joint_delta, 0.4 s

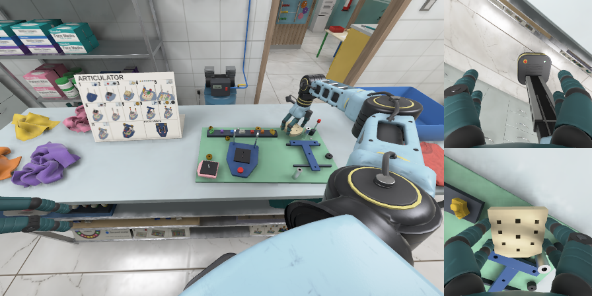R joints 72 79 -86 56 -85 77 -110, 408 -647 53, 0 0 -100, -8 -100 0, 72, tips 18 -44 131, 19 44 131, -19 44 131, -19 -44 131. L joints 125 65 -100 128 -65 98 -27, 350 215 275, 0 0 -100, 0 -100 0, 112, tips 19 66 131, 19 -66 131, -19 -66 131, -19 66 131. Torso joints 738. Base. Head -33 50. Camera 118 -44 574, 54 -35 -76, -55 -84 0

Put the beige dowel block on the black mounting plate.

R559566540658454590650485t500517499i500474497m500473497r500527497 L500501500500500500499500 B500500500
